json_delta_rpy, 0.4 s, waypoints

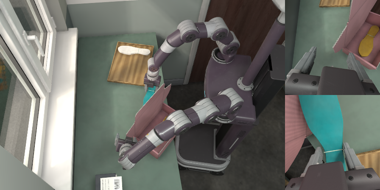R 454 0 138, 0 12 -99, 100 -9 -1, 55. L 540 383 254, 19 -71 -68, -96 0 -27, 80. Base. Camera 385 894 1541, 7 -52 -85, -99 -15 0

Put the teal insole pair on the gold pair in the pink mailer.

{"right": {"position": {"x": 1.9, "y": 95.8, "z": -1.9}, "rotation": {"roll": 0.5, "pitch": -0.2, "yaw": 3.8}, "grip": 0.47}, "left": {"position": {"x": 0.2, "y": -0.2, "z": 0.0}}, "base": {"forward": -0.1, "left": -0.2, "turn_left": 0.0}}
